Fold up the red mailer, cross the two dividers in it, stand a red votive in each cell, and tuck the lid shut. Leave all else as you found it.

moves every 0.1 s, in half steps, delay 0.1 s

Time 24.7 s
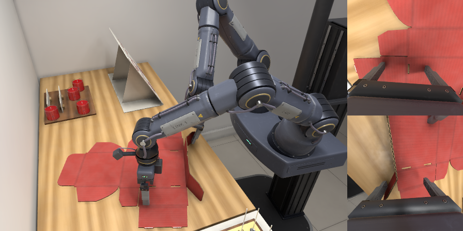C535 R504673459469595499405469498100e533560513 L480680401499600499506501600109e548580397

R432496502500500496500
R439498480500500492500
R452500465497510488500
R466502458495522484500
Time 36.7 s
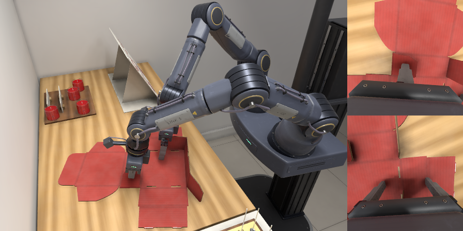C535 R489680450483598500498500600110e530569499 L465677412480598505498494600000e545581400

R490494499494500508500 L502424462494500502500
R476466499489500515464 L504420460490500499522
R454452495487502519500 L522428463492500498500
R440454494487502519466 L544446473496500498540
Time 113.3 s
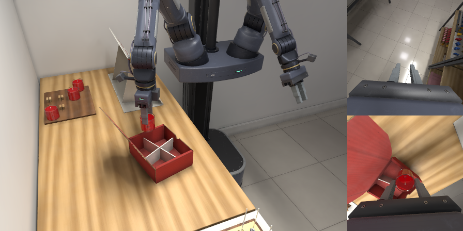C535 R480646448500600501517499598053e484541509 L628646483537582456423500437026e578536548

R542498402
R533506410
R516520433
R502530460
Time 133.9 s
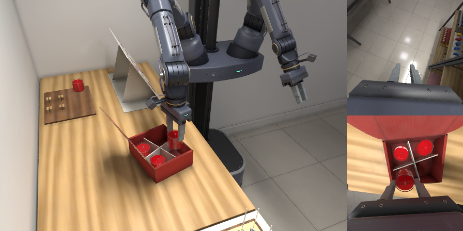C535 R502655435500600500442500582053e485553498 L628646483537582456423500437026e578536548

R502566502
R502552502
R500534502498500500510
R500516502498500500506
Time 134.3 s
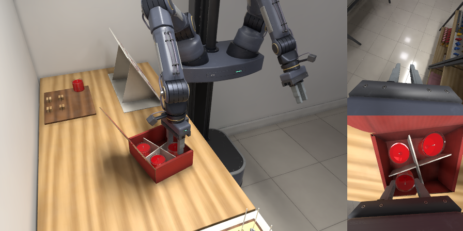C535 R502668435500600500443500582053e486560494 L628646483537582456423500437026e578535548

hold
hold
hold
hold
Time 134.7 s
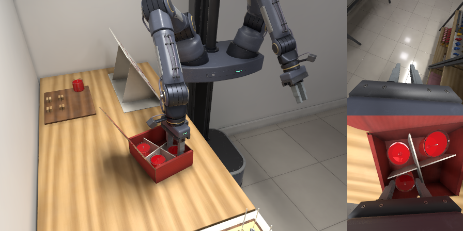C535 R502669435500600500443500582059e486560494 L628646483537582456423500437026e578536548

hold
hold
R502466502
R498436504e489470521
R483418517500502500500
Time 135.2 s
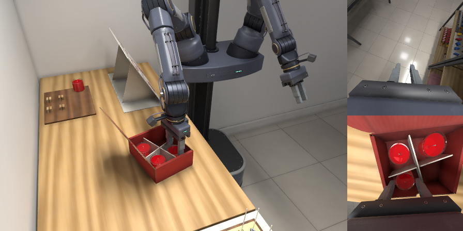C535 R502663435500600499443501582059e485556496 L628646483537582456423500437026e578536548

R462420532502506500500
R441434545500510500500
R425458554500512500503
R416468559500512500500
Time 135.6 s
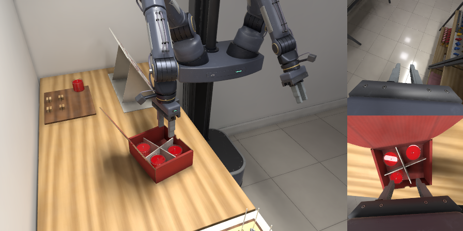C535 R489649444500600499449501586059e479545507 L628646483537582456423500437026e578536548

R414468561502512500500
R420468559502514500500
R418466559500514500504
R418466561500512500500
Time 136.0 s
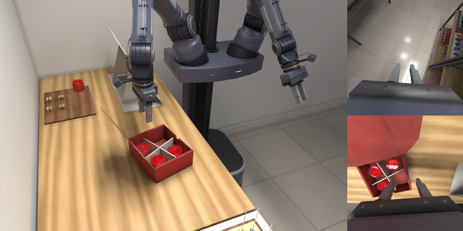C535 R470642456500600500457500590059e472537520 L628646483537582456423500437026e578536548

R416468561500512500505
R416468561500514500500
R418470561502514500500
R420474565502512500500
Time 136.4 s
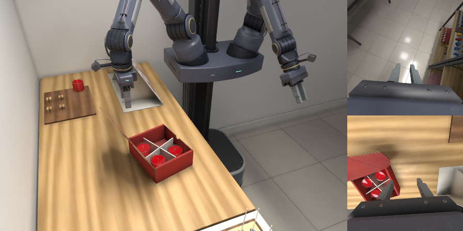C535 R452636469500600500467500594064e470532531 L628646483537582456423500437026e578536548

R418476569500512500500
R424482570500514500500
R426486572500514500503
R425492578500514500500
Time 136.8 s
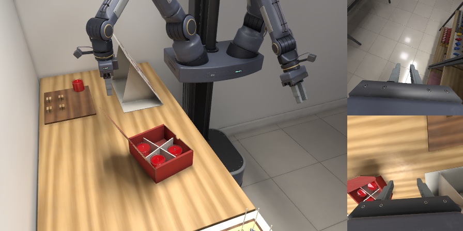C535 R434632484501600500476500597064e468529539 L628646483537582456423500437026e578536548

R425496580500514502500e488496527
R431502580500514502500
R431506584500514500500
R437510584500512500500
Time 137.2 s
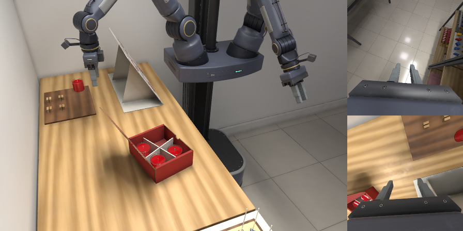C535 R418633501501600499487501599067e466528544 L628646483537582456423500437026e578536547

R439514587502514500500
R443520589502514500500
R445524589500512500503
R445522589500512502500
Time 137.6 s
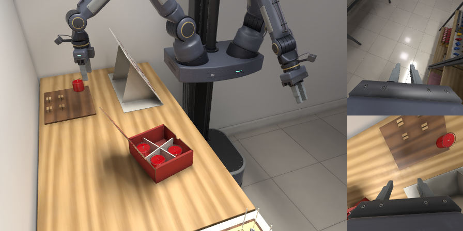C535 R405637520501600500496500600067e461531546 L628646483537582456423500437026e578536547

R445524589500514502500
R447524587500514500500
R447524587500512500504
R444524591500512502500
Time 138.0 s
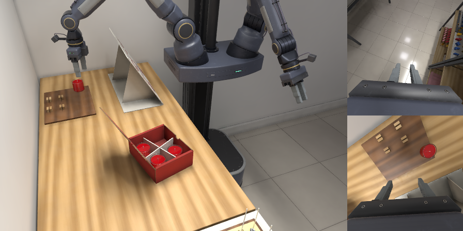C535 R392643539501600500507500600071e453536548 L628646483537582456423500437026e578536547

R447524587500512502500e456534527
R449530585500512500500
R453536575500512500500
R467540554
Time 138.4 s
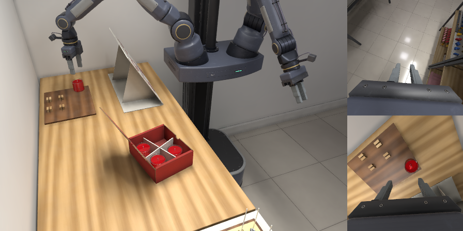C535 R380650557501600500516500599071e443545554 L628646483537582456423500437026e578536547

R484536529500504502500
R495522512
R500506504
hold
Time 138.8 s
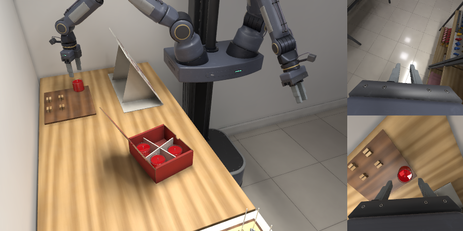C535 R378655561500600500518500598071e440549555 L628646483537582456423500437026e578536547

hold
R502528500
R502556500500500500497
R504560500
R502544500
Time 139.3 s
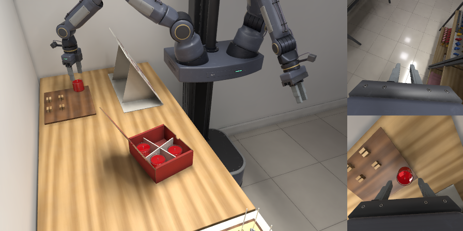C535 R378663561501600500518500598071e437554555 L628646483537582456423500437026e578536547

R502526502
hold
hold
R502498502500500500472
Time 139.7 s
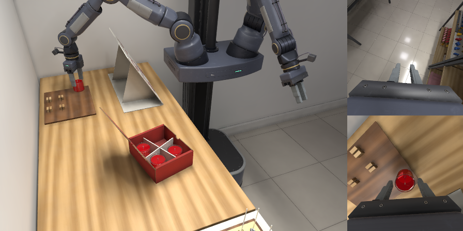C535 R378668561500600500518500598068e435556555 L628646483537582456423500437026e578536547

hold
hold
hold
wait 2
R502466502
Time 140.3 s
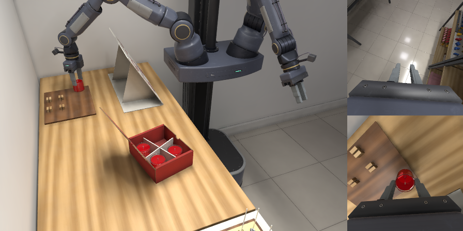C535 R378668561500600500518500598053e435556555 L628646483537582456423500437026e578536547

R502434498
R511416485
R524414467
R540434442
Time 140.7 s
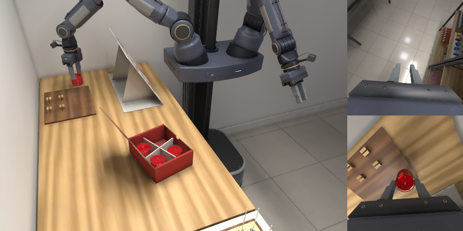C535 R380655558500600500517500598053e443546553 L628646484537582456423500437026e578536547

R551460423
R555476413
R557478413
R557478413
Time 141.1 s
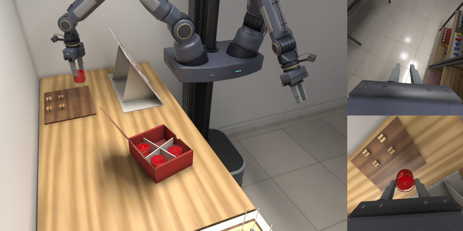C535 R391646541500600500518500598053e453537547 L628646483537582456423500437026e578536547

R557476413e535476486
R557478413e531478490
R557480417
R561480415
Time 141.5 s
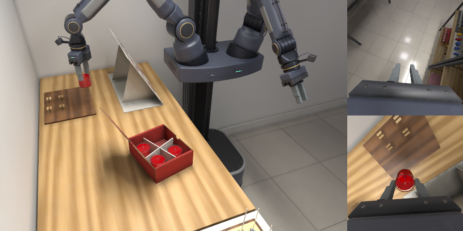C535 R403642522500600500518500598053e460532543 L628646483537582456423500437026e578535547

R565482418
R567486420
R569488422
R575492424
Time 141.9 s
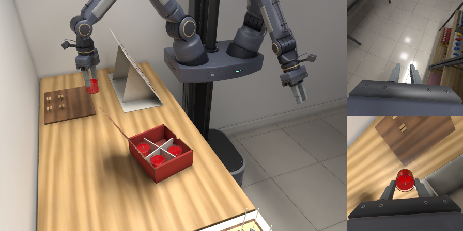C535 R418639503500600500518500598053e466530540 L628646483537582456423500437026e578536547

R576494428
R580496429
R582500433
R584502437
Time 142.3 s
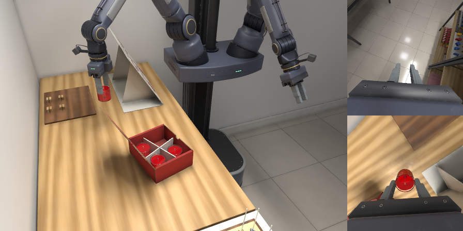C535 R435638487500600500518500598053e469529536 L628646483537582456423500437026e578536547

R586504439
R588506441e510510473
R592508443
R589510445
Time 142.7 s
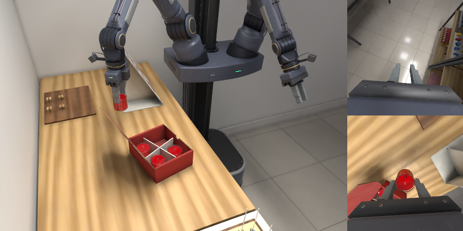C535 R454640473500600500518500598053e472531529 L628646483537582456423500437026e578536548

R589510445
R591510445
R591510445
R589514447
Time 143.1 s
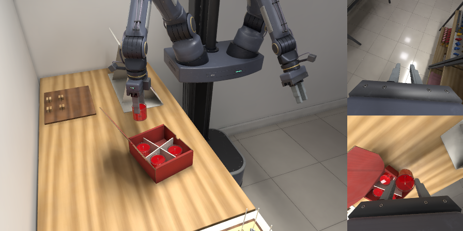C535 R473643461500600500518500598053e478534520 L628646483537582456423500437026e578536548

R581522451
R554530467
R529534486
R510520497
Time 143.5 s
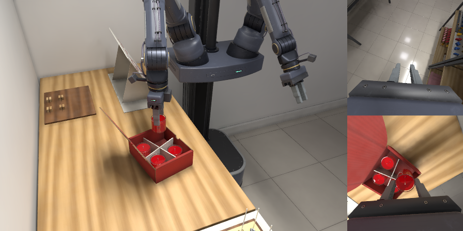C535 R488649451500600500518500598053e483540510 L628646483537582456423500437026e578536548

hold
hold
R500524504
R500552504e496530474
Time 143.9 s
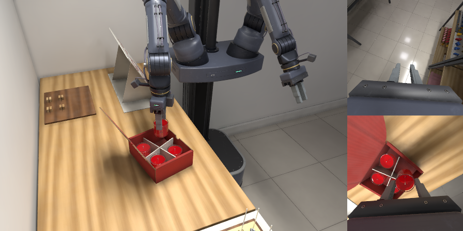C535 R489651451500600500518500598053e483541509 L628646483537582456423500437026e578536548

R500566502500498502500e494538466
R502564502
R502552504
R502536504500500500510
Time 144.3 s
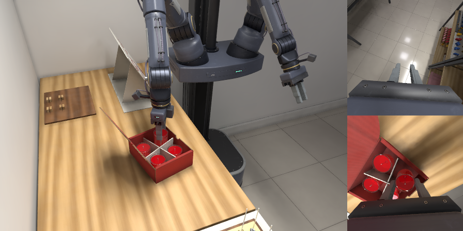C535 R489666451500600500517500599053e483549502 L628646483537582456423500437026e578535547

R500514502500500500506
hold
hold
R502498502
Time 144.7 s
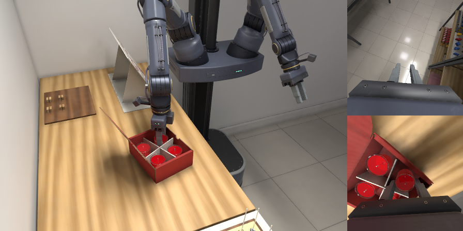C535 R489669451500600500517500599059e482550501 L628646483537582456423500437026e578535547

hold
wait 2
R502468502 L502500502502516500504
R502438502 L502502504504532498507
R512424505498496500500 L506502506506538498500
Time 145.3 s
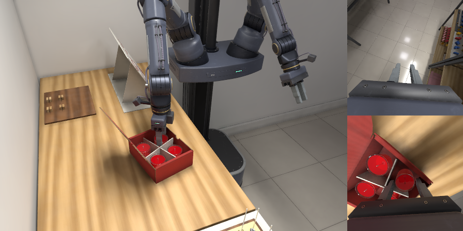C535 R489665451500600500517500599059e483546504 L628646483533582454418501443026e585533548

R520432507500488500500 L504502504506538498510
R530452508500480500500 L502500504506536500500
R540474508500472500500 L500500504506536500504
R547488511500468500500 L502502504506538498500
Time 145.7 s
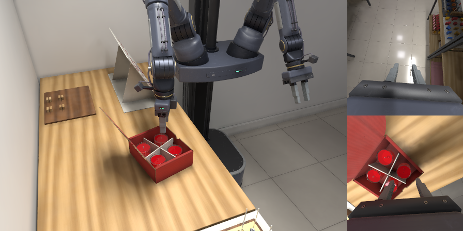C535 R494653452500600500505500600059e484540509 L628647484520584450405504469040e603529550

R549494511500466500500 L502504506506538498503
R551496513500464500500 L502502506506536500500
R553496513500464500500 L502500506506536500504
R551496511500466500500 L502502506504538498500
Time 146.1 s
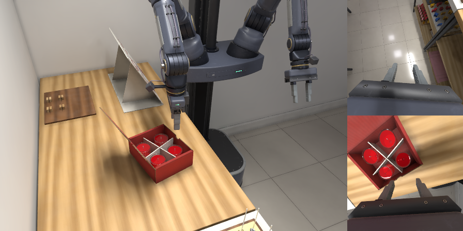C535 R505652454500600500479500598059e487539509 L629647485507587451400506497047e621529553

R551498511500464500500e508506492 L502502508506538498503
R549498511500464500500 L502502506506536500500
R551496513500466500500 L502502506506538500503
R553496513500466500500 L504502508506538498500
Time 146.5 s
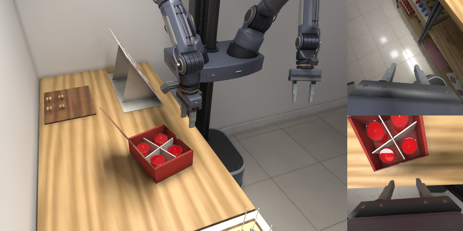C535 R516652456500600500453500589059e490539508 L629648486494589454404507526053e639533558

R549498511500466500500 L504500508504536498504
R549498511500466498500 L500502508504536500500
R549496511500466500500 L500502508506536500503
R551496511500464500500 L502502508506538498500
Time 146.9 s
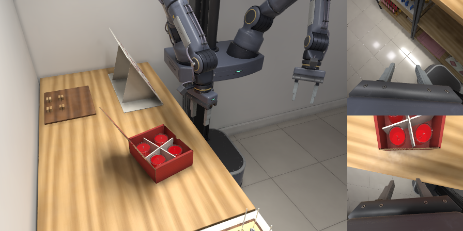C535 R527651459500600500432500573059e494540506 L629649487483591461415506552060e652539562

R551496511500464500500 L502502508506538498503
R549498511500466500500 L502502508506536498500
R549498511500466500500 L504502508506536498504
R549498513500466500500 L504502508506536498500
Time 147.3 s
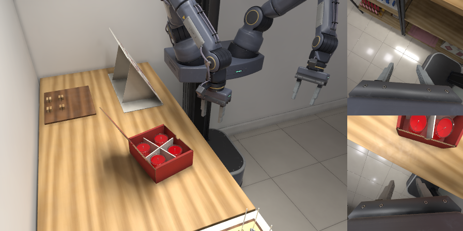C535 R539651461500600500415500552059e498541504 L630649488475593472433504574067e659545563

R549496513500466500500e513514487 L503502510506536498503
R549496511500464498500e515514485 L501502510506538498500
R544498509500468498500e519512487 L502502508506534500500
R530498508500480500500e515508491 L502502506504522500500
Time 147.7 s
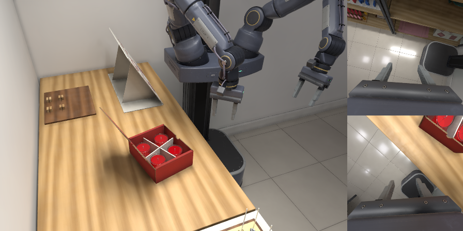C535 R550650463500600500404500527059e502543502 L631650490469594484457501590070e663550562

L500500504
hold
hold
hold
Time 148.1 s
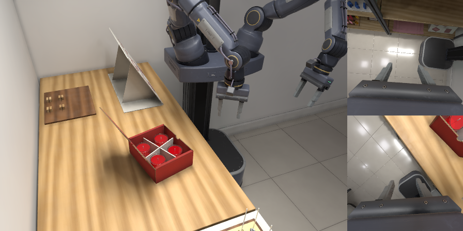C535 R552650464500600500402500522059e503544501 L631650490468594488463500593070e663551561

hold
R498498500
L498496502
hold
R498500502
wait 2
B501501498
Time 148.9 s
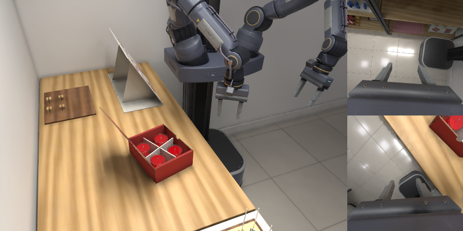C535 R552650463500600500402500522059e502544501 L631650490468594487463500593070e663550561

B503503493
L500500500 B505506486
B508510478
B511513470
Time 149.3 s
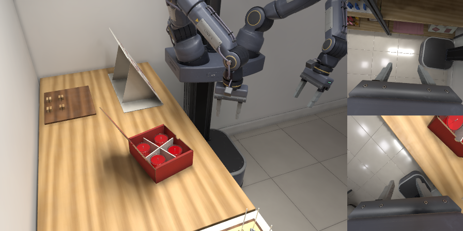C535 R550651463500600500403500525059e502544502 L630650487468594488465500594070e664551555

B514515464
B516518457
B519522449
B521524444
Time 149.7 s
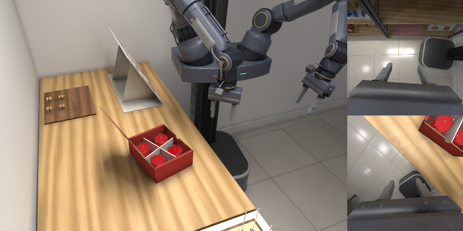C535 R543651460500600500407500537059e499544505 L625650474467594492477500597070e668551536

B524525440
B526527435
B528529428
B529530426
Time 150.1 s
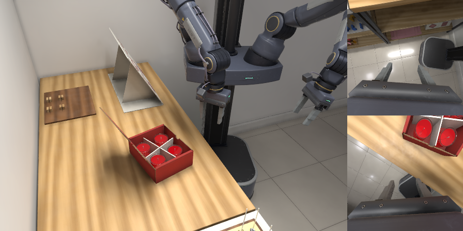C535 R531651457500600500416500554059e497544510 L615650455466594499496500600070e668551507

B530532422
B530533422
B532534417
B533534418
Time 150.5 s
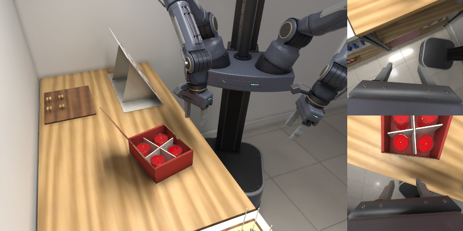C535 R516650457500600500431500572059e495544516 L597650435467594507520500598070e661551472

B533534417
B532533418
B531532420
B531532422
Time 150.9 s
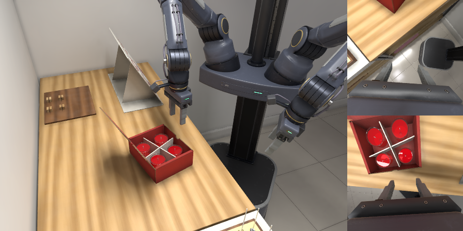C535 R500651460500600500452500587059e495544523 L573650419469594515544500590070e644551439

B529531426
B529530427
B527528431
B524526438
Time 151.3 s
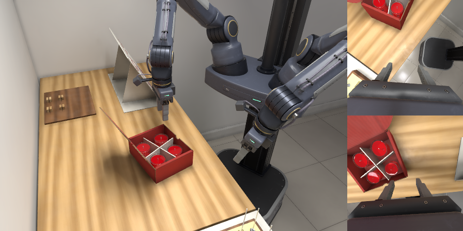C535 R487650466500600500473500596059e496544529 L548650410474594522563500577070e623551414

B522524443
B520522449
R500498502 B517520454
B514516461
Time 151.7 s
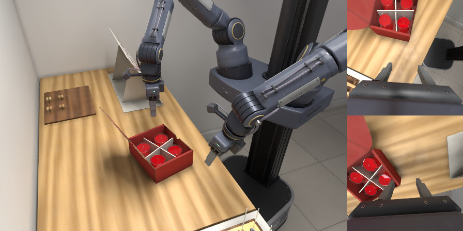C535 R478650473500600500489500599059e498544533 L529650407478594526575500566070e605550399

B512513468
B510511475
B506507483
B503504490
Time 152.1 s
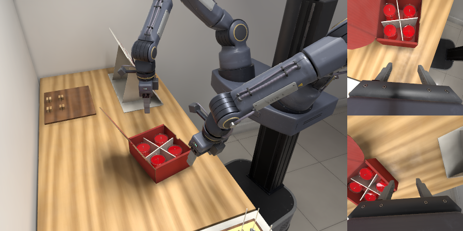C535 R474650477500600500498500600059e499544535 L519650407480594528581500558070e595550393

hold
hold
hold
hold
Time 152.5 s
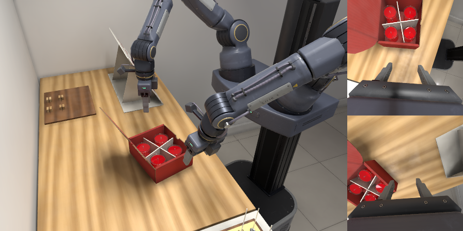C535 R474650478500600500499500600059e499544535 L518650407481594528582500558070e594550392

R496494498498484502500
R490488495496470504497
R486486493494464504500
R486488493494462504500
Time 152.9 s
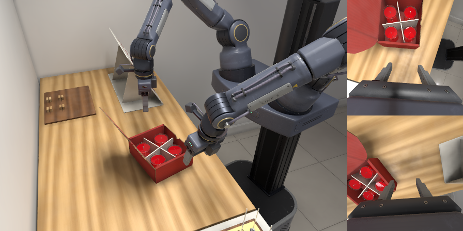C535 R472649477498600497481502598059e499544537 L518650407481594528582500558070e594551392

R488490493496464504500
R488488491496464504496
R488488491496464504500
R488488493496464504500
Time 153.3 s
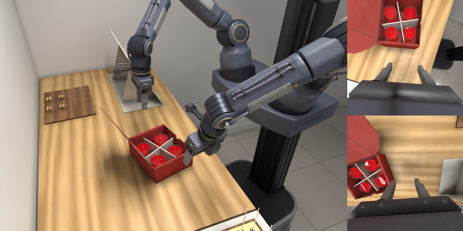C535 R469646475497600493454504589052e498545539 L518650407481594528582500558070e594551392

R488488493494464504500
R488488493494464504496 L498496502
R488486493496464504500 L478482499502500506500
R487486491496464504500 L454468493501500512503
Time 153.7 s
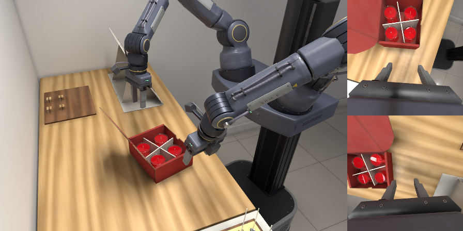C535 R466644473497599489431506572048e496547542 L516648407479593529582501558070e594551392

R487486491496466504500e487518513 L436456490501502514500
R485486491494464504496 L424448489503502516505
R484486493494464504500 L419444489503500518500
R487486491496464504500 L417444487503500520500
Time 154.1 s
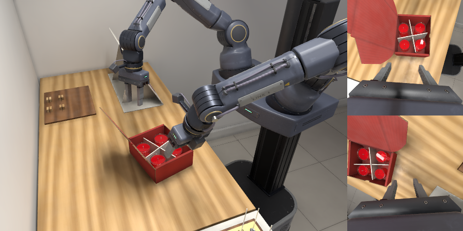C535 R462641471498599484414507551044e494550545 L500638404468590530582510557075e590553392

R487486491496464504500 L415452485503502518500
R486488493494464504496 L413462479503502514505
R486490493494464504500 L411476473502500508500
R488490495496466504500 L413490475500500504496
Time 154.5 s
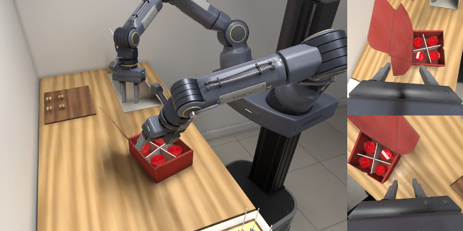C535 R459639469501598480403506525040e492553547 L480630399460586533581517556080e579561393

R488488495496464504500 L420508503500500500500
R488490495494464504496 L434522534500498498492
R488492495494464504500 L447526553502498498500
R488490495496464506500 L465522554502500496473
